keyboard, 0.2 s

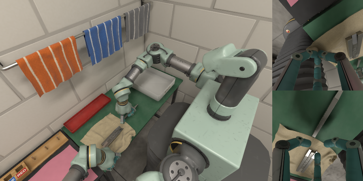R -91 759 507, -1 100 0, 78 0 -62, 36, tips 0 -26 133, 22 13 133, -23 13 133. L -131 776 266, 27 93 26, -77 4 64, 0, tips 0 9 144, 5 -3 142, -5 -3 141. Base. Camera 1625, -2 72 70, 100 3 0

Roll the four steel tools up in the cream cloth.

R> d10 f3 w17 x1 L> z27
